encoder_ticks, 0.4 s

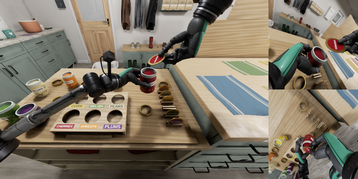R joints 132 50 -97 94 126 -88 138, 509 -106 303, 1 86 -51, 1 -51 -86, 0, tips 16 37 124, 24 52 126, 6 53 124, -10 43 56, -22 42 51. L joints 59 43 -52 123 44 -39 99, 509 -57 199, 0 -93 -36, -100 0 -1, 65, tips 14 -9 124, 21 -88 125, 3 -89 125, -13 -87 122, -28 -83 109. Torso joints 182. Base. Head 0 30. Camera 180 0 433, 75 0 -67, 0 -100 0
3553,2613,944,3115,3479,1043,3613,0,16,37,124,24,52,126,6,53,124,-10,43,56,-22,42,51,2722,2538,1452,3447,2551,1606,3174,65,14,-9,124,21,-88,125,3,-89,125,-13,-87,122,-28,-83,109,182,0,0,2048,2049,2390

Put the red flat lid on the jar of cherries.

3546,2575,933,3118,3464,1050,3656,0,18,47,121,22,46,124,6,50,123,-10,42,56,-22,42,51,2723,2539,1453,3448,2552,1606,3174,50,17,-53,112,20,-63,122,4,-74,123,-12,-81,122,-28,-83,109,182,0,0,2048,2049,2390
